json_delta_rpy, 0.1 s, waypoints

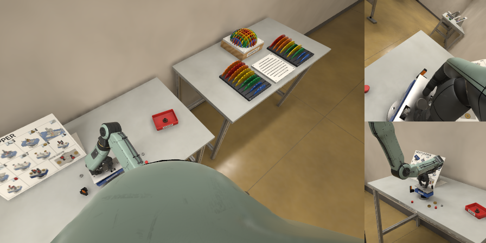R 418 342 115, -2 3 -100, -49 87 3, 20, tips 19 29 149, 20 83 149, 8 52 90, -13 48 80. Base. Camera 97 -11 988, 53 -8 -85, -15 -99 0

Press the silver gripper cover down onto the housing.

{"arm": {"position": {"x": 1.0, "y": -0.7, "z": -10.4}, "rotation": {"roll": -0.6, "pitch": -1.1, "yaw": 0.1}, "grip": 0.18, "thumb": {"thumb_x": 0.8, "thumb_y": -0.4, "thumb_z": -0.9}, "index": {"index_x": 0.1, "index_y": 1.4, "index_z": 0.3}, "middle": {"middle_x": -0.1, "middle_y": 0.3, "middle_z": -1.7}, "ring": {"ring_x": 0.0, "ring_y": 0.0, "ring_z": 0.1}}, "base": {"forward": -0.1, "left": 0.0, "turn_left": 0.0}}
